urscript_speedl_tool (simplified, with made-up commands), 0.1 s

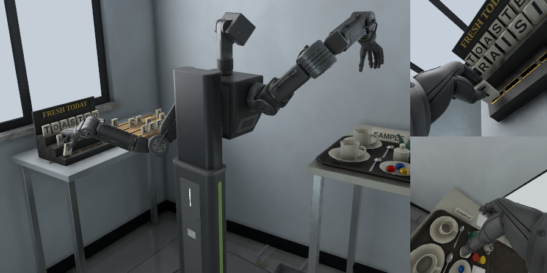R 601 293 1631, 0 100 0, 71 0 71, 81, tips 13 -10 103, 18 89 104, 3 90 105, -11 90 102, -24 88 86. L -633 644 1835, -45 88 18, 70 47 -54, 6, tips 12 -29 104, 20 -47 105, 5 -47 105, -8 -35 48, -18 -35 43. Base. Camera 713, -1 32 95, 100 3 0

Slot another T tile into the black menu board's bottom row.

right: speedl(in_tool([0.000, 0.000, 0.000, 0.00, 0.00, 0.00]), a=5)
right: rq_move(0)
right: set_thumb([0.000, 0.000, 0.000])
right: set_index([0.000, 0.000, 0.000])
right: set_middle([0.000, 0.000, 0.000])
right: set_ring([0.000, 0.000, 0.000])
right: set_little([0.000, 0.000, 0.000])
left: speedl(in_tool([0.009, -0.005, 0.002, 0.00, 0.00, 0.00]), a=5)
left: rq_move(255)
left: set_thumb([0.000, 0.000, 0.000])
left: set_index([0.000, 0.000, 0.000])
left: set_middle([0.000, 0.000, 0.000])
left: set_ring([0.000, 0.000, 0.000])
left: set_little([0.000, 0.000, 0.000])
set_base([0.000, 0.000, 0.00])
